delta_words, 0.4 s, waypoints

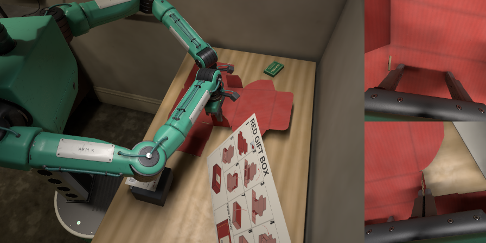R 85 839 636, 22 97 -10, -36 -1 -93, 2. L 75 889 809, 17 98 -6, -35 0 -94, 85. Base. Camera 905, -7 80 60, 100 8 0

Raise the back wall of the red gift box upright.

R left 26 up 6 away 11 tipnear 6 tipright 15 open 2 L left 1 down 9 away 1 cw 1 open 1 B500500500
